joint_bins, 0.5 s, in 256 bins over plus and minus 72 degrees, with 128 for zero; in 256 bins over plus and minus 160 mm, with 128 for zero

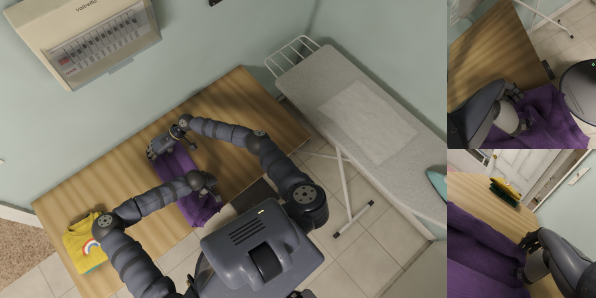R joints 58 17 -69 51 113 -52 -76, 617 -3 30, 3 29 -96, 12 95 30, 44, tips 15 16 125, 21 77 125, 4 73 125, -13 76 122, -28 77 110. L joints 77 10 -106 102 67 -61 21, 368 -64 40, -8 36 -93, -21 91 37, 47, tips 15 -15 124, 21 -78 125, 4 -77 125, -12 -74 122, -28 -78 109. Torso joints 742. Base. Camera 80 71 1266, 30 -24 -92, -62 -79 0

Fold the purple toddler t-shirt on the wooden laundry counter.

133 133 120 135 125 132 140 122 128 129 128 127 127 128 128 128 128 128 128 128 128 128 128 127 130 131 131 123 132 132 125 128 127 128 128 128 128 128 128 128 128 126 128 128 128 128 128 128 128 128
